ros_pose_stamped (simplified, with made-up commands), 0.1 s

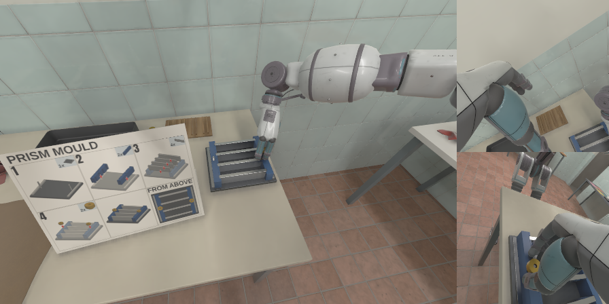R 615 -238 75, 0 1 -100, -86 51 0, 35, tips 21 30 153, 29 86 155, 6 85 154. L 665 -72 588, 0 0 -100, -100 0 0, 119, tips 22 14 152, 30 -130 154, 6 -130 154. Base. Head -11 49. Camera 204 -16 575, 65 -13 -75, -20 -98 0
right_pose: {position: {x: 0.6149, y: -0.2381, z: 0.0749}, orientation: {x: -0.495, y: 0.869, z: 0.005, w: 0.004}}
right_gripper: {position: 0.0346}
right_thumb: {thumb_x: 0.0211, thumb_y: 0.0305, thumb_z: 0.1532}
right_index: {index_x: 0.0294, index_y: 0.0856, index_z: 0.1546}
right_middle: {middle_x: 0.0056, middle_y: 0.0854, middle_z: 0.1543}
left_pose: {position: {x: 0.6645, y: -0.0721, z: 0.5882}, orientation: {x: -0.707, y: 0.707, z: 0.000, w: 0.001}}
left_gripper: {position: 0.1190}
left_thumb: {thumb_x: 0.0215, thumb_y: 0.0136, thumb_z: 0.1519}
left_index: {index_x: 0.0299, index_y: -0.1296, index_z: 0.1536}
left_middle: {middle_x: 0.0058, middle_y: -0.1301, middle_z: 0.1545}
base: {forward: 0.0000, left: 0.0000, turn_left: 0.000}
head: {pan: -0.199, tilt: 0.852}

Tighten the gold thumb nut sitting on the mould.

right_pose: {position: {x: 0.6170, y: -0.2379, z: 0.0759}, orientation: {x: -0.658, y: 0.753, z: -0.001, w: -0.003}}
right_gripper: {position: 0.0348}
right_thumb: {thumb_x: 0.0209, thumb_y: 0.0306, thumb_z: 0.1532}
right_index: {index_x: 0.0294, index_y: 0.0862, index_z: 0.1547}
right_middle: {middle_x: 0.0057, middle_y: 0.0856, middle_z: 0.1545}
left_pose: {position: {x: 0.6643, y: -0.0720, z: 0.5884}, orientation: {x: -0.707, y: 0.707, z: -0.001, w: 0.001}}
base: {forward: -0.0002, left: 0.0000, turn_left: 0.000}
head: {pan: -0.198, tilt: 0.853}
